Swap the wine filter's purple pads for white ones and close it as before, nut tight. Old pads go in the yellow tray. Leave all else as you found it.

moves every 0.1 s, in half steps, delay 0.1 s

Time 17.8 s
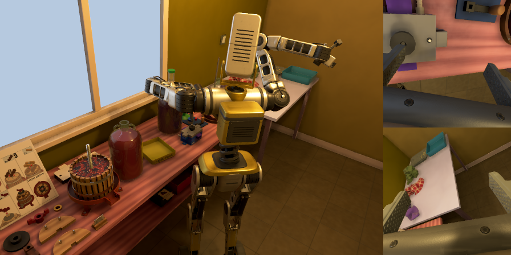C531 R674591596546533582575535444110e591577595 L524712638508597524572478566110e459639591

L468524468479496515500e511484509
L473518475482496512500e511484509
L479512480486496507500e505492504
L487508487491498504500e505492504
L493504493495498503500e505494504
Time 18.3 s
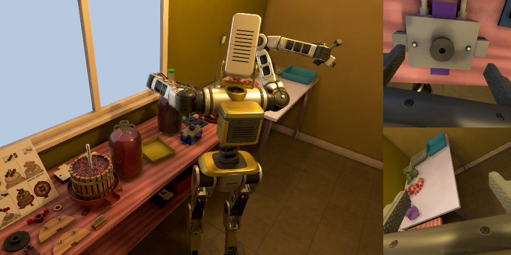C531 R674591596546533582575535444110e591577595 L516717630496600506570498571110e461635593

hold
hold
hold
L497522502500502500460
L496542505500502500460
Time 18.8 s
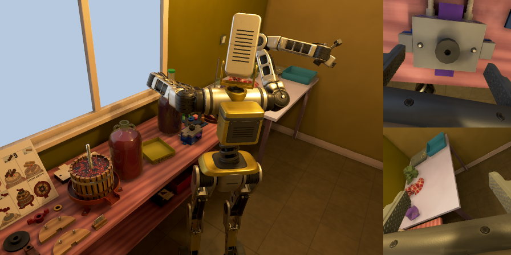C531 R674591596546533582575535444110e591577595 L516718630495600505570500571110e461636593

L496550505500500500460
L499544503
L500528500502500499460
L500510500502500499483
hold
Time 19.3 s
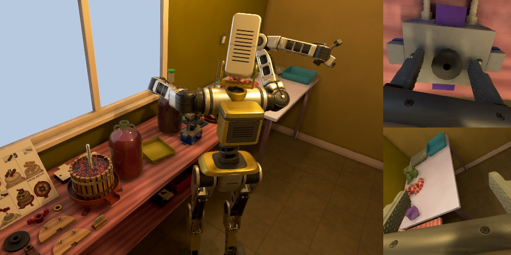C531 R674591596546533582575535444110e591577595 L515728630495600505570500571054e463641594

hold
hold
hold
L500500500500498500460
L500500500500492500460
L499500498500470500490
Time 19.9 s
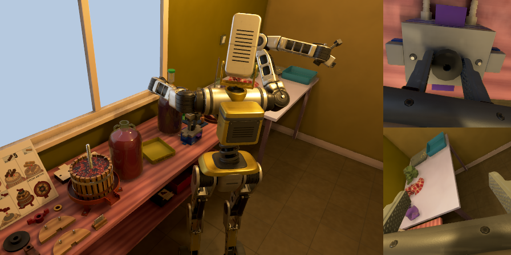C531 R674591596546533582575535444110e591577595 L515728630495600505569499573038e462642594

L499500498500444500490
L499498498500418500490e508502504
L499498498500400500500
L499498498500394500500
L499498498500392500500
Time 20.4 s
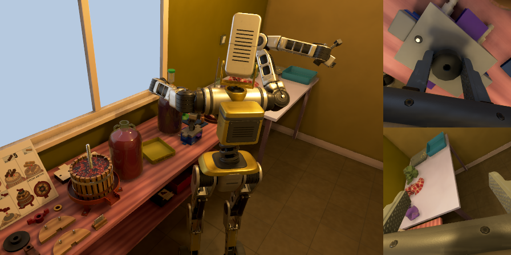C531 R674591596546533582575535444110e591577595 L515728630493600501509499600038e463643594

L499498498500392500500e502510499
L499498498500392500500
L499498498500392500500
L500498500500392500500e494506495
L500498500500390500500
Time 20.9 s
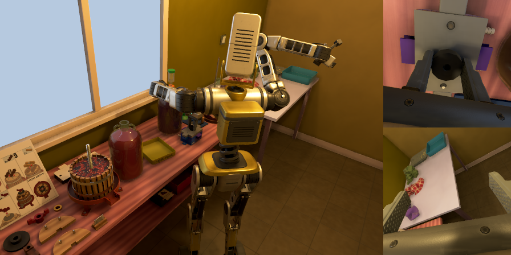C531 R674591596546533582575535444110e591577595 L515728630496600494415500553038e463647593

L500498500500390500500
L500498500500392500500e489508491
L500498500500392500500
L500498500500392500500
L501498502500392500500e489504491
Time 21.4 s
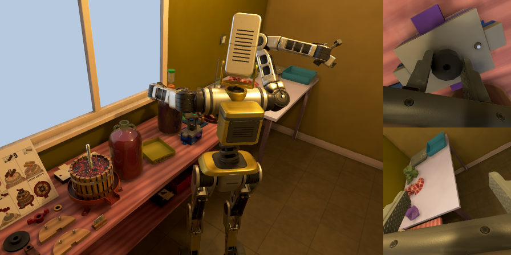C531 R674591596546533582575535444110e591577595 L516728630503600493410500456038e461650591

L499498503500392500500
L499498503500392500500
L499498503500392500500
L498498501500394500500e489504491
L498498501500408500500
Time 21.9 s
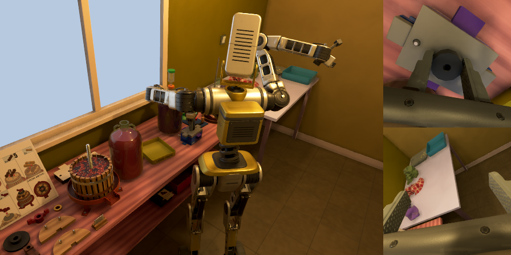C531 R674591596546533582575535444110e591577595 L516728630507600499488500401038e458652588

L498498501500430500500
L498498501500462500500
L498498501500486500500
hold
hold
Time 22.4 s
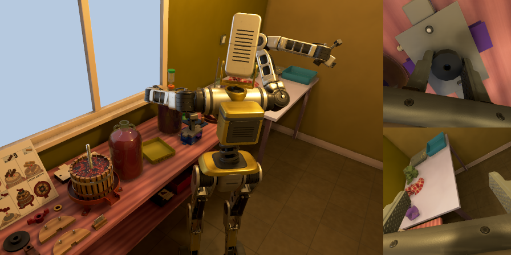C531 R674591596546533582575535444110e591577595 L516728630507600501522499402038e457653587

R490504485492510503500 L497498499500504500511
R480510470485520506500 L497498499500510500500
R466516453477532509500e469548536 L500500500500530500500
R456522440472542509500e476568553 L502500499500554500500
R449524436471548510500e477578552 L502500499500582500500
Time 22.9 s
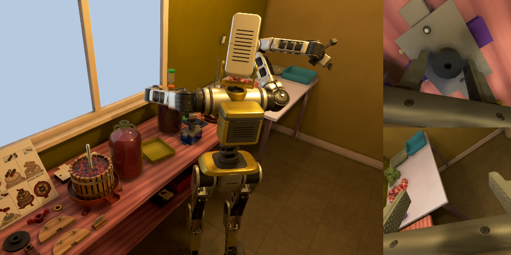C531 R667595586561547564558529424110e586587602 L516728630507600500500500400049e458652588

R444526432472550509500e496580554 L499500498500602500500
R439526428474552508500e502580549 L499500498500610500500
R437526429476554507500e500578539 L501500497500612500500
R431526431477556506500 L501500497500612500500
R426526432479558505500 L497500499500612500500e513488513
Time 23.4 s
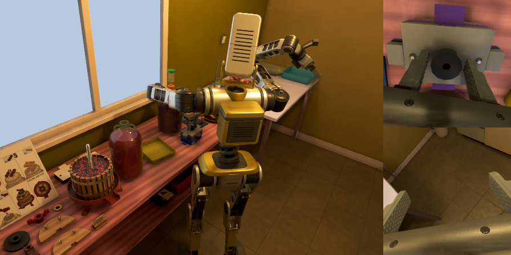C531 R650601568577561516512511401110e584608613 L516728630504600494416500446049e460650590

R424526436480558502500 L497500499500610500500
R423526441478556500500 L498500501500610500500
R418526447480556499500e530584523 L498500501500612500500
R412528454482558498500e527588515 L498500501500612500500e506496505
R411528462482560498500e527592508 L500500500500612500500e510488510
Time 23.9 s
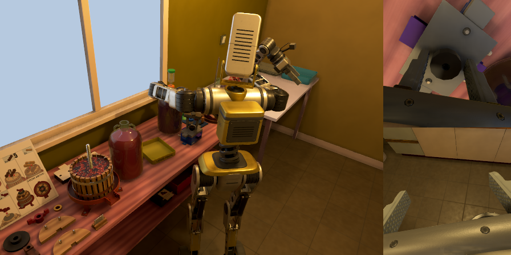C531 R628608553573559465461494408110e588631619 L515728630497600494411500545049e463647592

R408528471482560498500e538590506 L498500501500612500500
R407532481482560495500e553586500 L499498503500610500500
R408534490484558494500 L500500500500610500500
R431526499491544497500 L500500500500612500500
R467512501496522501500 L499500503500604500500e499486503
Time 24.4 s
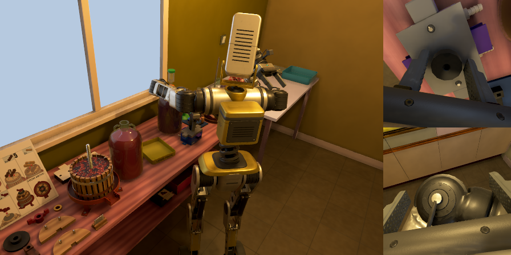C531 R606616549548548426421486440110e600653619 L515728630493600500494500600049e463644594

L499500503500566500500
R500500500
hold
hold
L500500500500526500500
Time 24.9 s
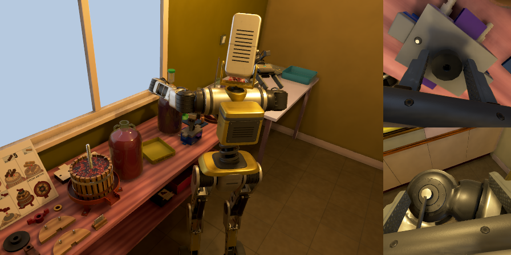C531 R604617549545548424420485442110e600653619 L515728630494600502523500597049e463643594

L500500500500556500500
L501500502500574500500
L501500502500584500500
L501500502500590500500e498484501
L501500502500592500500
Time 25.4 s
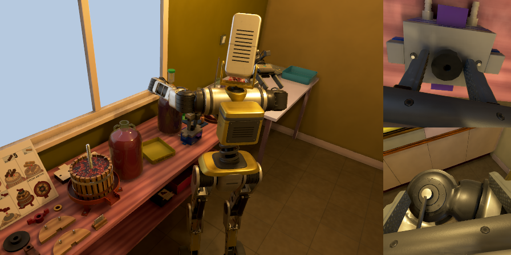C531 R604617549545548425420485442110e600653619 L515728631496600505579500561049e462641594

L500498500500592500500
L500500500500592500500
L502500499500592500500
L502500499500590500500
L503500501500580500500e501492502
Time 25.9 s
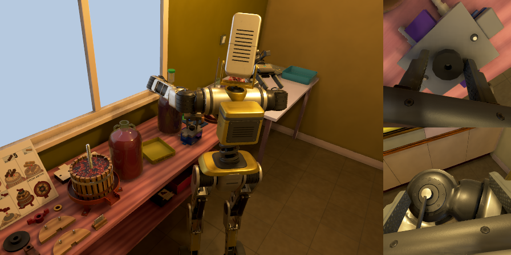C531 R605617549545548425420485442110e600653619 L515728631501600507598500480049e461639593

L501500502500564500500
L500500500500538500500
L499500498
hold
L500500500500500500500
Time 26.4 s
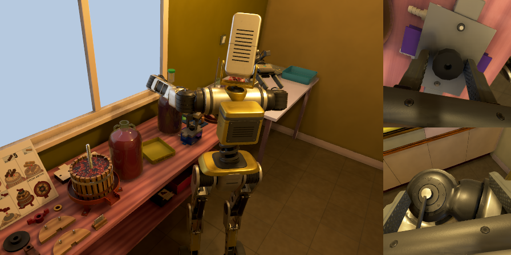C531 R605617549545548425420485442110e600653619 L515728630503600506587500451049e461638593

hold
hold
L500500500500498500460
L500500500500492500460
L497500502501470502462
L497500502501444502500
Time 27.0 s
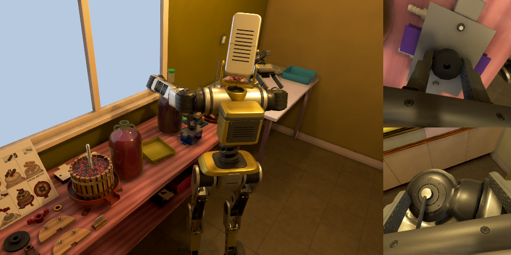C531 R605617549545548425420485442110e600653619 L516728630503600506592500460038e461638593

L497500502500418500500e504504502
L497500502500398500500
L497500502501390502500
L496500501501390502500e508506504
L496500501500390500500
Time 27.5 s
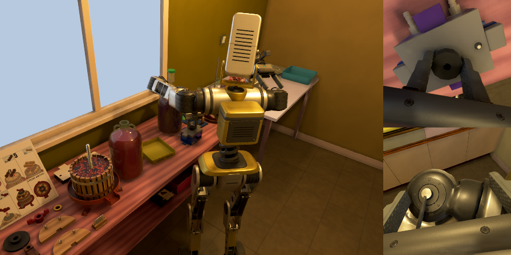C531 R605617549545548425420485442110e600653619 L515728630498600506593500537038e461640593

L496500501500388500500
L496500501501388502500e507510503
L496500501501388502500
L497500499500388500500
L497500499500388500500e503508501
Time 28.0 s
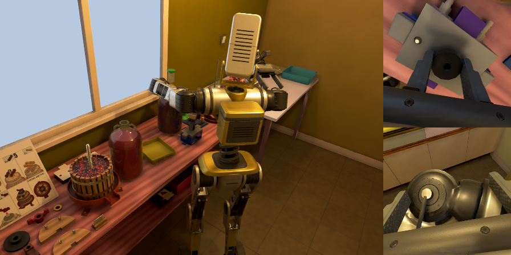C531 R605617549545548425420485442110e600653619 L515728630493600500506500600038e463644594

L497500499500388500500
L497500499500388500500
L497500499500388500500
L499500498500390500500e498508497
L499500498500390500500
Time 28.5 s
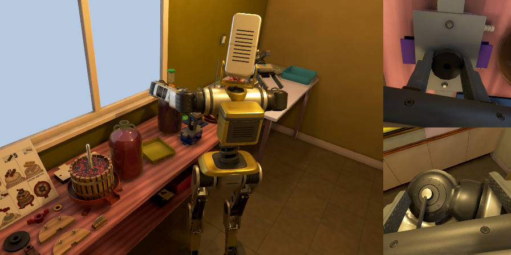C531 R605617549545548425420485442110e600653619 L515728630496600495423500564038e463646593

L499500498500388500500
L500500500500388500500e489508491
L500500500500388500500
L500500500500388500500
L500500500500388500500e489506491
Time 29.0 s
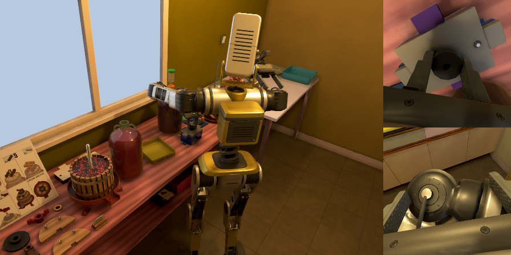C531 R605617549545548425420485442110e600653619 L516727630502600494405500467038e461648591

L500500500500390500500
L501500502500390500500
L499500503500390500500
L499500503500392500500e492506491
L499500503500408500500
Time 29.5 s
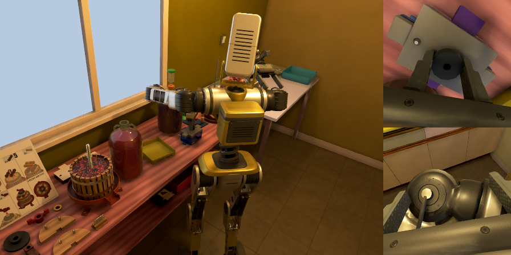C531 R605617549545548425420485442110e600653619 L516727630507600499489500401038e458651588

L498500501500430500500
L498500501500460500500
hold
hold
hold
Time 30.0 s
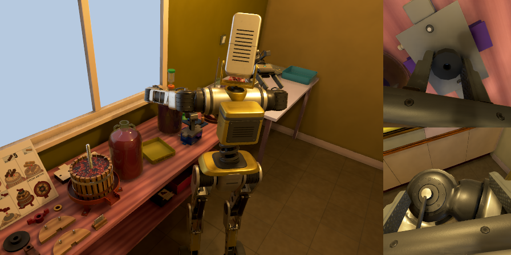C531 R605617549545548425420485442110e600653619 L516727630507600501522500402038e457652587

R491486516492508496500 L498500501500502500511
R482470534481516494500 L498500501500508500500
R471454554470524492500 L500500500500530500500
R464442568462532490500 L502500499500556500500
R463442581459536489500 L502500499500582500500e507486510
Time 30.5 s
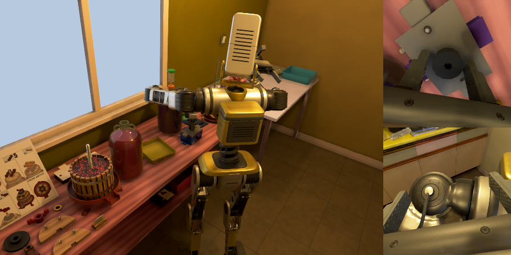C531 R599607560533528410410480461110e607659618 L516727630507600500500500400049e457652587

R467450590460538491500 L501500497500602500500
R472462597461540493500 L501500497500610500500
R477472601463542492500 L499500498500612500500
R482486605465544492500e559518486 L499500498500612500500e512488514
R486498607468546493500e559516484 L499500498500612500500
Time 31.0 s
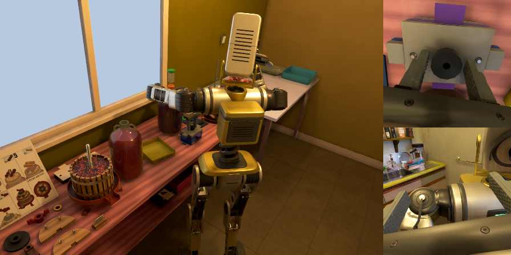C531 R592598586496492400402481505110e621664615 L515727630504600494416500446049e460649590

R490514606472548490500e559516479 L500498500500610500500
R495526603476550490500 L498500501498610501500
R496544597483552485500 L498500501498612501500
R495558591486552480500 L497500499500612500500
R491574579493550476500 L497500499500612500500e503488505
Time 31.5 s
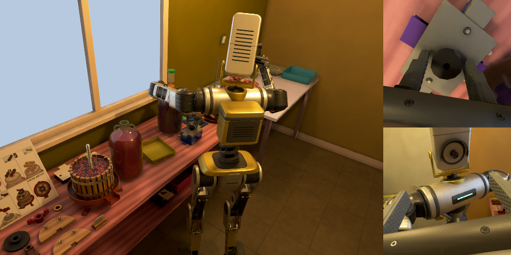C531 R590607614450476417415498552110e636668608 L515727630497600494411500545049e463647593

R488586567501548470500 L498500501500612500500
R483598553509542464500 L499500503500610500500
R478608539514538461500 L498500501500610500500e503486505
R474614525521532459500 L498500501500612500500
R471616515527524457500 L501498502500612500500
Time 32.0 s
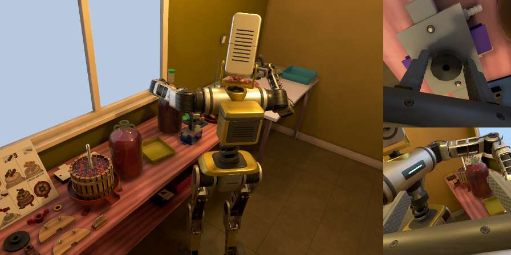C531 R586631626420500440441514579110e647670602 L515727630493600499483500599049e463644594

R471612508533518456500 L501500502498612501500
R471608503535514456500 L499500503498610501500e498486501
R473604499539512458500 L501500502500610500500
R473598499542510462500 L501500502500612500500
R471592500546508464500 L501500502500612500500e493490497
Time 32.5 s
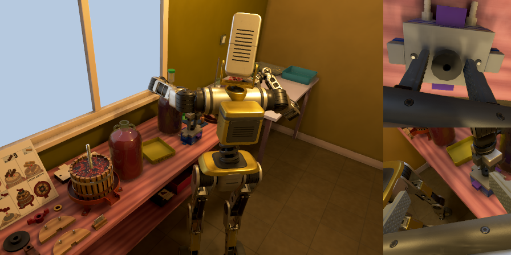C531 R578664628423553463459504591110e654670595 L515727631496600506583500556049e462641593

R471588503545510467500 L501500502500610500500
R474588515530520472500 L502500499500610500500
R483586529512532479500 L502500499498608501500e497490499
R498570533493534490500 L503500501498592501500
R512546528482528498500 L503500501500570500500
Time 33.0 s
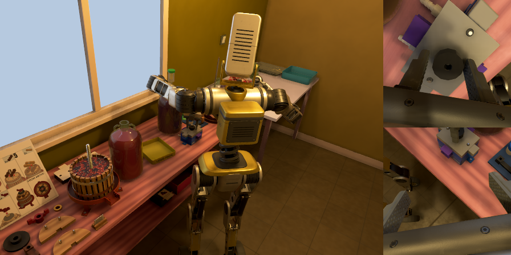C531 R573686632434574490477493597110e655674591 L515727631502600506593501463049e461638593

R512522518486518500500 L502500499499540498500
R505506507
L498500501500502500500
hold
R500500500 L500500500500498500460
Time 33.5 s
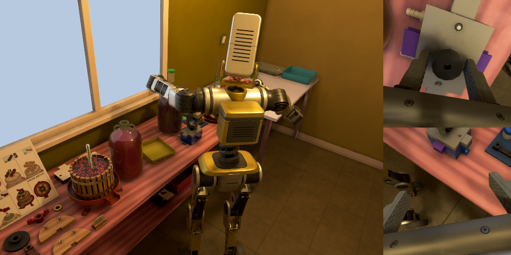C531 R574689635433573490485500599110e656675590 L516727631503600506585500447049e460638593

L500500500500496500460
L498500501500492500490
L498500501501470502490
L497500499501444502490e505496504
L496500501500418500500
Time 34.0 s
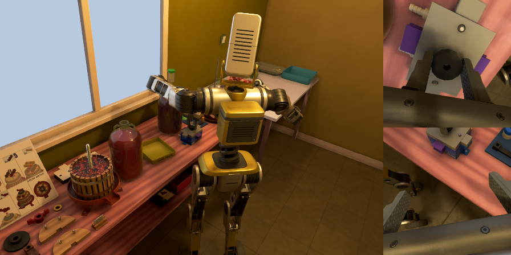C531 R574689635433573490485500599110e656675590 L516727631503600506592500461039e461639593

L496500501500400500500
L496500501501390502500
L497500499501388502500e508506504
L497500499501388502500
L497500499500388500500
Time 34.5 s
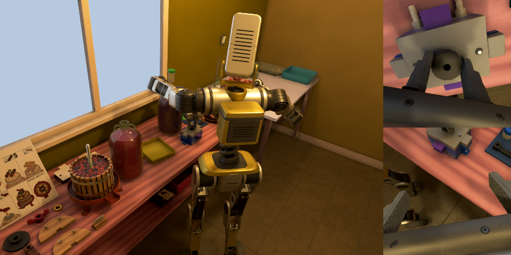C531 R574689635433573490485500599110e656675590 L515727630496600505579500561039e462641594

L497500499500388500500e507510503
L497500499500388500500
L499500498500388500500
L499500498500388500500e502510499
L499500498500390500500
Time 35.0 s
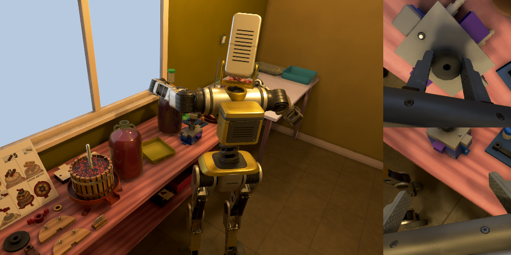C531 R574689635433573490485500599110e656675590 L515727630493600499487500599039e463644594

L499500498500390500500
L500500500500388500500e498508497
L500500500500388500500
L500500500501388502500
L500500500501388502500e493508493
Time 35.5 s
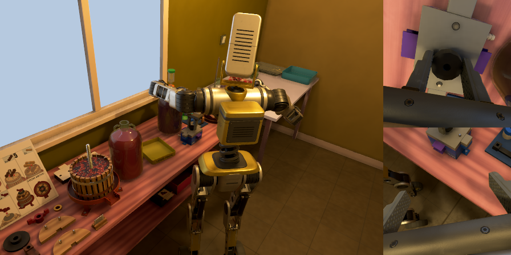C531 R574689635433573490485500599110e656675590 L515727630497600494408500540039e463647593

L500500500500388500500
L498500501500388500500
L499500503501388502500e490506492
L499500503501388502500
L499500503500388500500
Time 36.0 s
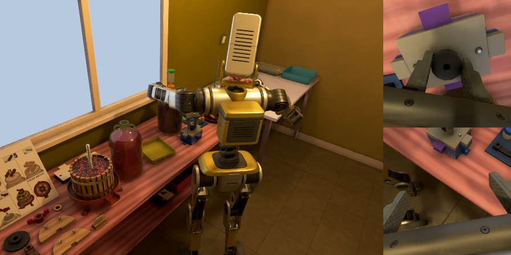C531 R574689635433573490485500599110e656675590 L516727630504600495419500441039e460649590

L499500503501388502500e488504489
L499500503501390502500
L497500502500392500500
L497500502500408500500
L497500502501430502500e498504497
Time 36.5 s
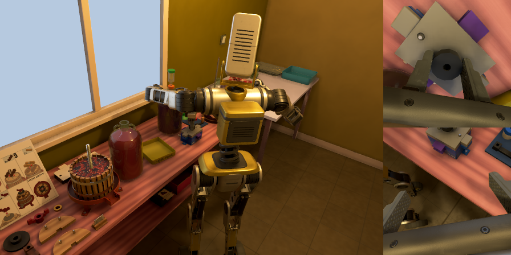C531 R574689635433573490485500599110e656675590 L516727630507600500504500400039e457652587

L497500502501460502500
hold
hold
hold
L497500499500502500510
L497500499500510500500
